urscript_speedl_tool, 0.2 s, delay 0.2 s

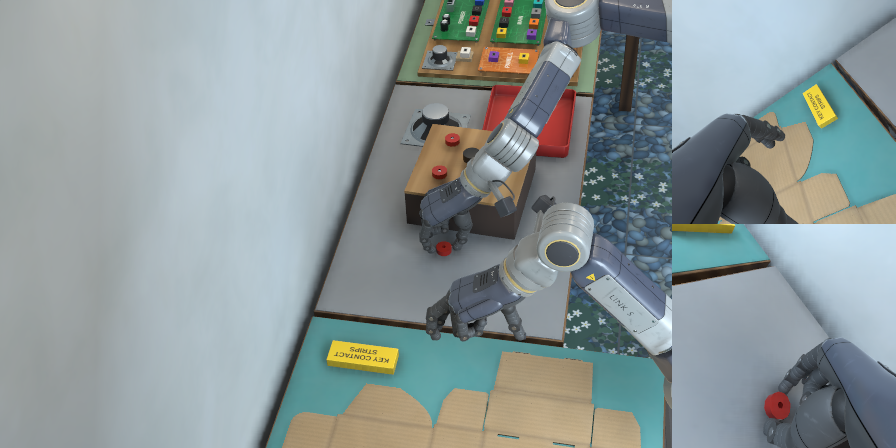R 65 1270 1311, -2 100 6, -100 -1 -8, 17, tips 15 25 124, 15 69 125, 7 45 65, -10 42 58, -22 41 53. L 91 1125 982, 0 100 0, 99 0 -17, 96, tips 15 12 123, 23 -106 124, 6 -106 125, -10 -40 66, -21 -39 60. Base. Camera 1288, -7 67 74, 100 10 0

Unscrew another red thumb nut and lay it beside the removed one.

speedl(in_tool([-0.031, -0.012, -0.172, 0.00, 0.00, 0.00]), a=5) # right
rq_move(192) # right
set_thumb([0.000, 0.000, 0.000]) # right
set_index([0.000, 0.000, 0.000]) # right
set_middle([-0.001, -0.003, 0.013]) # right
set_ring([0.000, -0.001, 0.007]) # right
set_little([0.000, 0.000, 0.000]) # right
speedl(in_tool([0.000, 0.000, 0.000, 0.00, 0.00, 0.00]), a=5) # left
rq_move(0) # left
set_thumb([0.000, 0.000, 0.000]) # left
set_index([0.000, 0.000, 0.000]) # left
set_middle([0.000, 0.000, 0.000]) # left
set_ring([0.000, 0.000, 0.000]) # left
set_little([0.000, 0.000, 0.000]) # left
set_base([0.000, 0.000, 0.00])
